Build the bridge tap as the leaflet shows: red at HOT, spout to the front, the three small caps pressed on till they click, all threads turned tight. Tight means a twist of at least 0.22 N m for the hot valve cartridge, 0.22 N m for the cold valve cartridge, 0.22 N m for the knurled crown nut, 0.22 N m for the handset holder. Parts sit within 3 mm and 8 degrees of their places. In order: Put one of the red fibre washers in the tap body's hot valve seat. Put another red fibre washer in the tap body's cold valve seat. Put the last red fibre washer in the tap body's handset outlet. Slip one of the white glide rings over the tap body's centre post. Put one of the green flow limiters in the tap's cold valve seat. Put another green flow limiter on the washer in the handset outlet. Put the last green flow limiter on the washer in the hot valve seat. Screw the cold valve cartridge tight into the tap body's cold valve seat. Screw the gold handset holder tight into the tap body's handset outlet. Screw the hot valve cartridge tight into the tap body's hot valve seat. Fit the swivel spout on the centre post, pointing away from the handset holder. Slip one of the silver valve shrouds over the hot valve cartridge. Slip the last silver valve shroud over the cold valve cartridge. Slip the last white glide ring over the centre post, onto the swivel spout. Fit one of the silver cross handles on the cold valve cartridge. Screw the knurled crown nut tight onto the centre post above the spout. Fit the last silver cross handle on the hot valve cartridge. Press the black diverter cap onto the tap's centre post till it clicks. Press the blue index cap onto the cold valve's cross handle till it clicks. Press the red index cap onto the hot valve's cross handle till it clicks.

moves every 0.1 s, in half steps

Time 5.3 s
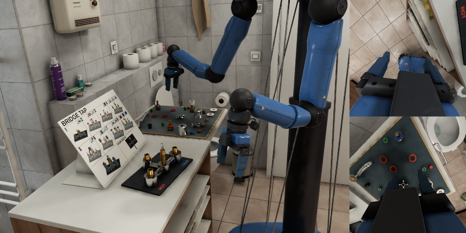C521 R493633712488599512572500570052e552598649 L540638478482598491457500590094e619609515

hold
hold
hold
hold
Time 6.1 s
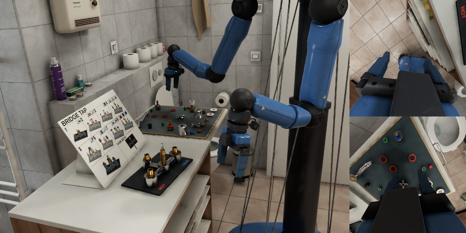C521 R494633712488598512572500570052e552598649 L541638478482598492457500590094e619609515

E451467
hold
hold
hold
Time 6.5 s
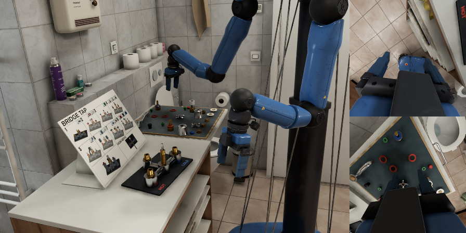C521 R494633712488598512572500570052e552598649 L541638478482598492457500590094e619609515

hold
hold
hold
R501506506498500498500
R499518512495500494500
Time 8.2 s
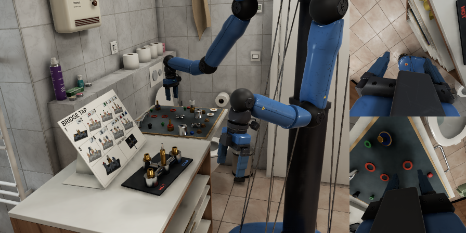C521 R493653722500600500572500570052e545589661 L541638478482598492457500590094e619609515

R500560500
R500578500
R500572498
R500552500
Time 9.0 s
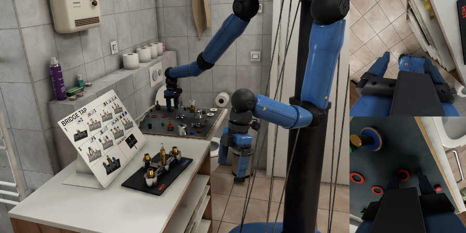C521 R493670722498600500572501570052e541584665 L541638477482598492457499590094e619609515

hold
R502508498
R502498498
R498484496
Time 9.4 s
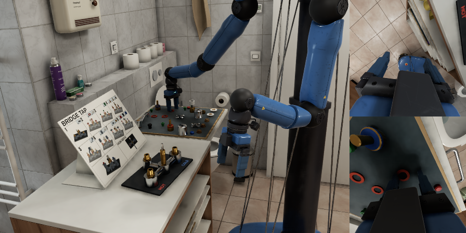C521 R493669722499600499572501570052e542585664 L540638478482598491457500590094e619609515

R494472495
R491476491
R489486489
R491494493
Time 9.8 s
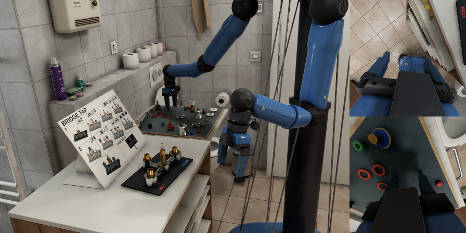C521 R491665720500600500572500570052e542587662 L541638478482598492457500590094e619609515

hold
hold
hold
hold
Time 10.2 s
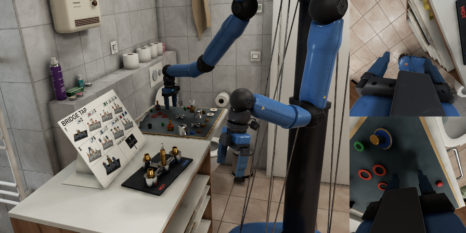C521 R490665720500600500572500570052e542587662 L540638478482598491457500590094e619609515

R500498500
hold
hold
hold
R494492495502508500500
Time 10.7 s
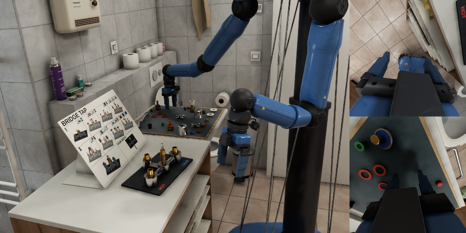C521 R490665720500600500572500570052e542586662 L541638478482598492457500590094e619609515

R483480489504518502500
R470466479506532505500
R459454471509544507500
R453448468510550505500
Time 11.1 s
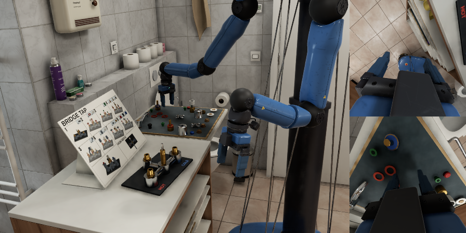C521 R484658716497600505586500551052e542590656 L541638478482598491457500590094e619609515

R453448468512552505500
R455456470512550505500
R460468475510546503500
R471488484506534501500
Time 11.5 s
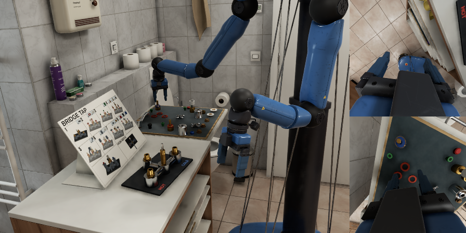C521 R474649709498599515599500516052e538591651 L541638478482598492457500590094e619609515

R483504493504518502500
hold
R500502500500502500500
R502500500
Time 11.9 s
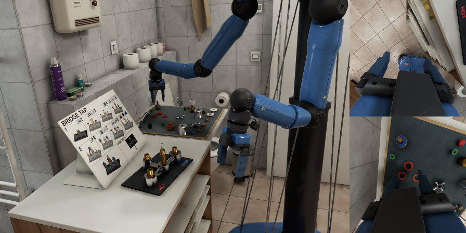C521 R472649708499598517600500508052e537590650 L541638478482598492457500590094e619609515

hold
hold
hold
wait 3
R500510502
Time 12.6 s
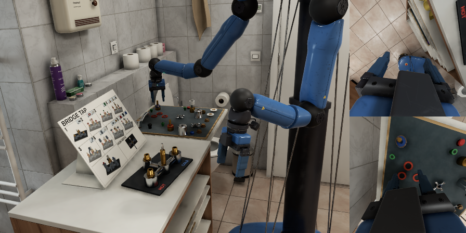C521 R472649708499598517600500508052e537590650 L541638478482598492457500590094e619609515

R500524504
R501546510
R501562512
R499564512
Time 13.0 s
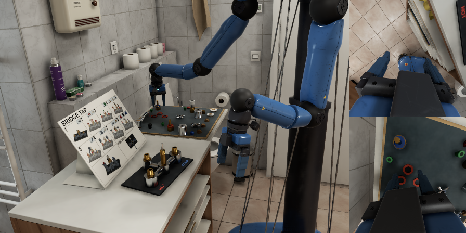C521 R472659710499599517600500507052e535588652 L541638478482598492457500590094e619609515

R499558512
R501544508
R501530506
R500520504
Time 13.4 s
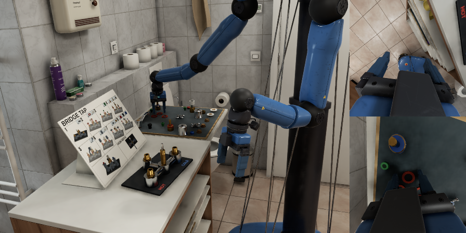C521 R472669712499599517600500508052e532584656 L540638478482598492457500590094e619609515

R500516502
hold
hold
hold
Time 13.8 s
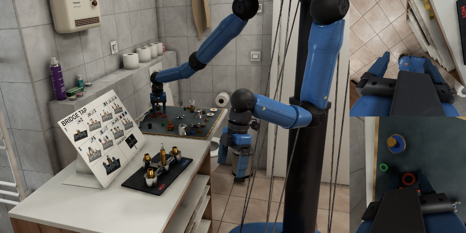C521 R472670712499598517600500508052e531582657 L541638478482598492457500590094e619609515

R502504500
R502502500500500500479
R502500500
hold
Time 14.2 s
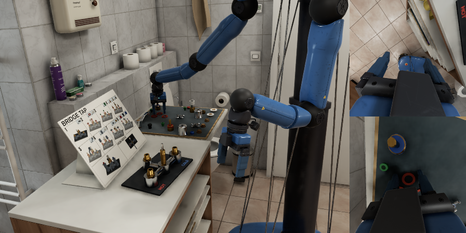C521 R472670712499599517600500508052e531583656 L541638478482598492457500590094e619609515

hold
hold
hold
hold
hold
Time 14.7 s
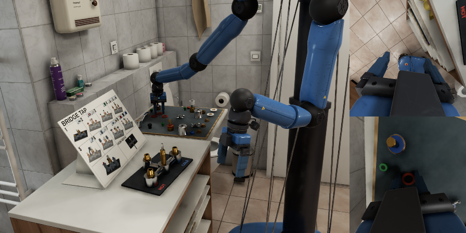C521 R472670712499599517600500508036e531583656 L541638478482598492457500590094e619609515

R500484500500500500493
R500468496500498500504
R499458470500490500500
R499452440500482500500
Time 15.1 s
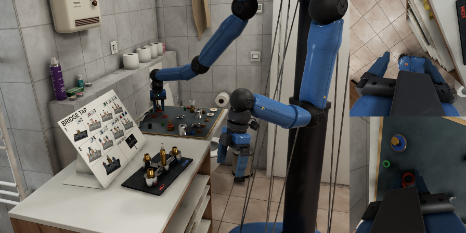C521 R472664710498598517599500511036e535588652 L540638478482598491457500590094e619609515

R500460414500474500500
R499472398500468500500
R499480392500466498500
R498484390500466498500
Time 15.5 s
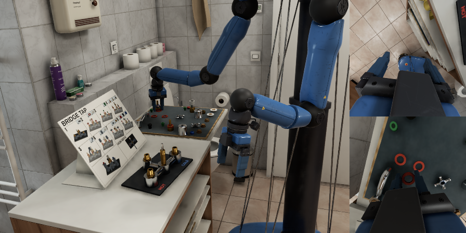C521 R472657689494598517595500533036e544598639 L541638478482598492457500590094e619609515

R498486390498466498500
R499486392498466500500
R499484392498466500500
R498484390500466500500
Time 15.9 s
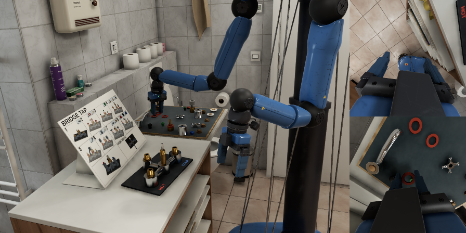C521 R471654665490598515583500556036e552603628 L540638478482598491457500590094e619609515

R498484390500466500500
R500484390498466498500
R498484390498466498500
R498484390498466500500
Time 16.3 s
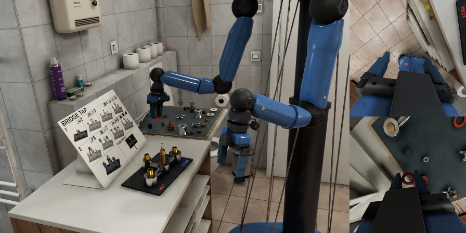C521 R471650641487598512566499575036e556606621 L541638478482598491457500590094e619609515

R498484390498466500500
R499484392500466500500
R498484390500464500500
R498484390498466500500
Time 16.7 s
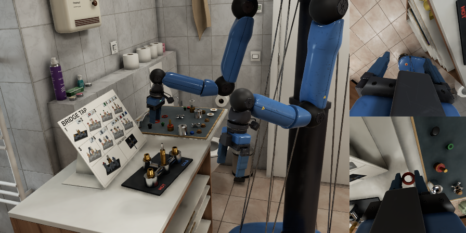C521 R471646617484598509544499590036e558606616 L541638478482598491457500590094e619609515

R498482390498466498500
R499482392498466500500
R499484392498466500500
R501484392500466500500
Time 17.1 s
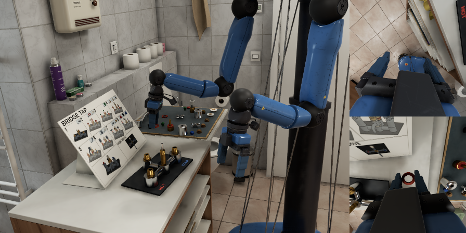C521 R471643593483598504520500598036e556605610 L541638478482598491457500590094e619609515

R501482392500466500500
R501482392498466500500
R501482392498466498500
R498482390500466500500
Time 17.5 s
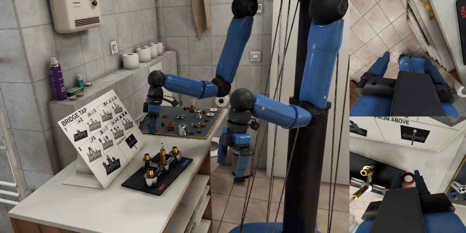C521 R471639569483599499494500600036e551603602 L541638478482598491457500590094e619609515

R498482390500466500500
R501484392498466500500
R501482392498466500500
R501482392498466500500
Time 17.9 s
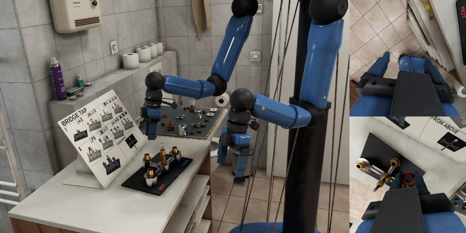C521 R471635544484599495468499595036e544597591 L541638478482598491457500590094e619609515

R501482394498468500500
R503482393500468500500
R503484391500466500500
R501490394498466500500
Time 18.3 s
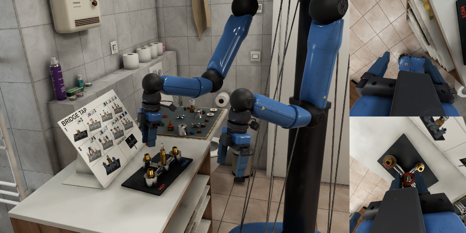C521 R471632520486599491445499584036e538588578 L541638478482598491457500590094e619609515

R500510404498470500500
R501528420498476500500
R500536452498484500500
R500532482
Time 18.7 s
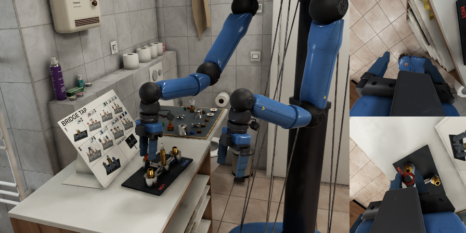C521 R471637503488599488430500572036e534578567 L541638478482598492457500590094e619609515

R500520498
hold
hold
hold
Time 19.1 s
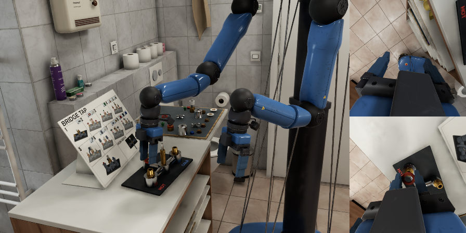C521 R471639503488598488430500572036e534578567 L541638478482598491457500590094e619609515

hold
hold
hold
hold
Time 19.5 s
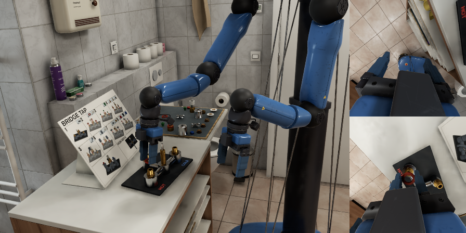C521 R471639503488599488430500572036e534578567 L541638478482598492457500590094e619609515

R500514502
R498530502
R498536500
R498534500
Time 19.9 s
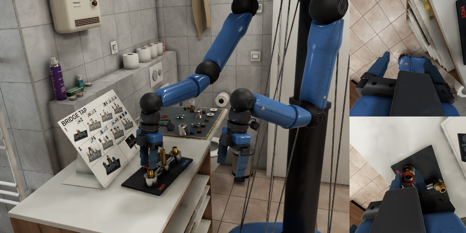C521 R471646503488599488430500572036e533577567 L541638478482598492457500590094e619609515

R498524500
R500512500
R500506500
hold
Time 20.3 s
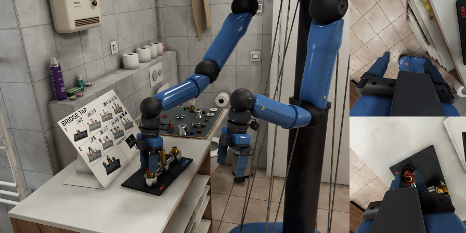C521 R471649503488599488430500572036e533576566 L541638478482598492457500590094e619609515

R500500500
R500500500
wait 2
R500508500
R502514500
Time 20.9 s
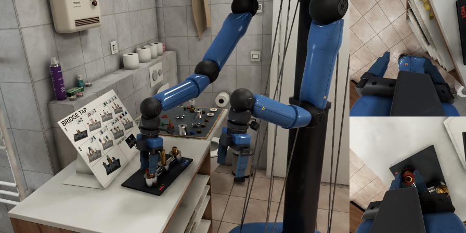C521 R471650503488599488430500572036e532576566 L541638478482598492457500590094e619609515

R502514502
R500512500
hold
R500502500
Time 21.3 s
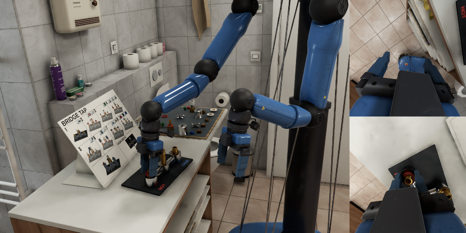C521 R471652503488598488430500572036e532575566 L541638478482598492457500590094e619609515

hold
hold
R500502502500500500514
hold
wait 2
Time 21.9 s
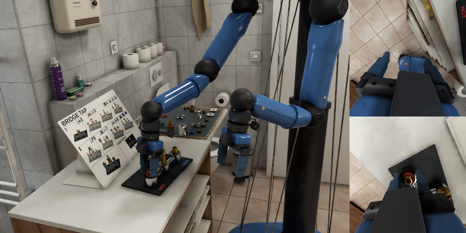C521 R471652503488598488430500572050e532575566 L541638478482598492457500590094e619609515

hold
hold
R502498500
hold
hold
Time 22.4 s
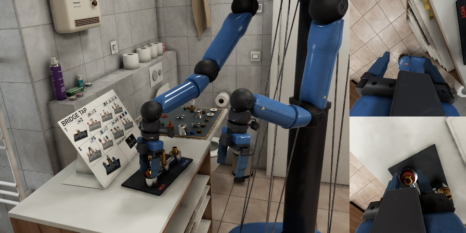C521 R471652503488598488430500572050e532575566 L541638478482598492457500590094e619609515

hold
R500486500
R498468502
R500448518500506500500
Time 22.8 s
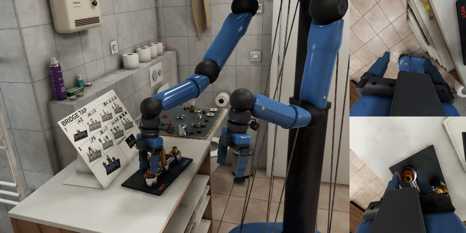C521 R471648503488598488431500572050e533577567 L540638478482598492457500590094e619609515

R499436540500512500500
R498446568500520500500
R498466591502528500503
R497484605502532500500
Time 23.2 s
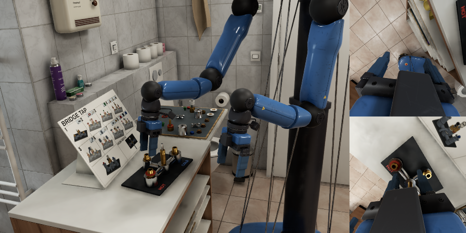C521 R470637519485598490444500583050e537587576 L541638478482598492457500590094e619609515

R495494607500532500500
R495498607500534500500
R495498605502534500500
R497498607502534498500
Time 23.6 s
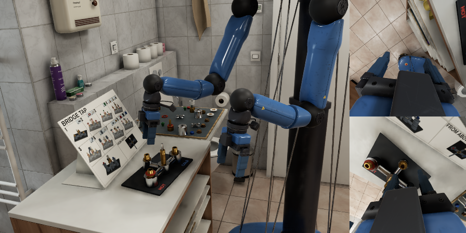C521 R469636543483598494466500594053e543596589 L541638478482598492457500590094e619609515

R497498607502534498500
R495500607502532500500
R495500607500532500500
R497498607500534500500
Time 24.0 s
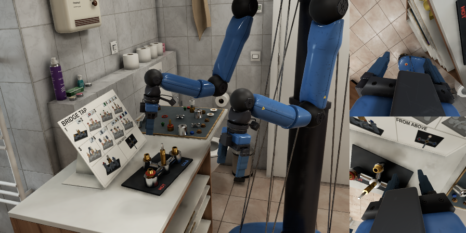C521 R468636566483599498491501600053e547601599 L541638478482598492457500590094e619609515

R497496605502534500500
R497498605502532500500
R497498605500532500500
R497498605500532500500
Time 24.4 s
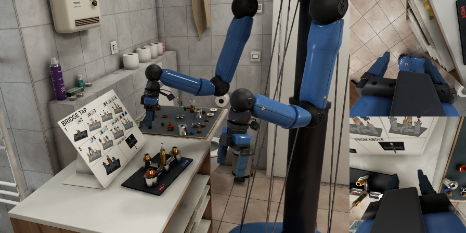C521 R468636589483599502516501599053e550603607 L541638478482598492457500590094e619609515

R497496605502534500500
R497498607502534500500
R497498607502532500500
R497496605502532500500
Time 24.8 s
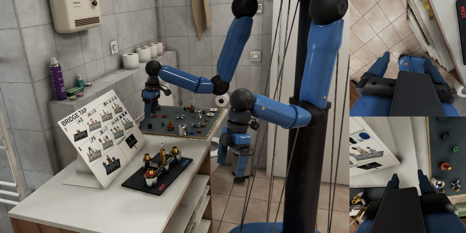C521 R467635613484599507540500592053e552604614 L541638478482598492457500590094e619609515

R497496605502532500500
R497496605500532500500
R499496604500534500500
R499498604502534500500
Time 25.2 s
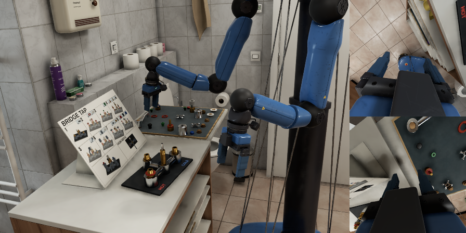C521 R467635636487599510562500578053e550603620 L541638478482598492457500590094e619609515

R497498605502532500500
R497496605502532500500
R499496604502532500500
R499496604500532500500
